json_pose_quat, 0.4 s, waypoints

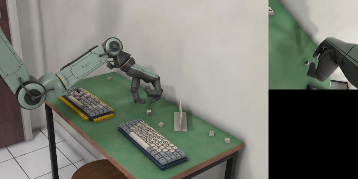R 651 184 43, 13 -42 -90, 95 30 0, 11, tips 22 35 129, 23 78 131, 8 53 89, -13 48 79. Base. Camera 506 -1042 650, 6 91 -41, 100 -7 1
{"arm": {"position": [0.651, 0.184, 0.043], "rotation": [0.182, 0.577, 0.785, -0.136], "gripper": 0.011, "thumb": [0.022, 0.035, 0.129], "index": [0.023, 0.078, 0.131], "middle": [0.008, 0.053, 0.089], "ring": [-0.013, 0.048, 0.079]}, "base": [0.000, 0.000, 0.000]}

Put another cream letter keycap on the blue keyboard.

{"arm": {"position": [0.652, 0.175, 0.039], "rotation": [0.005, 0.614, 0.790, -0.006], "gripper": 0.012, "index": [0.023, 0.077, 0.130], "ring": [-0.013, 0.048, 0.080]}}
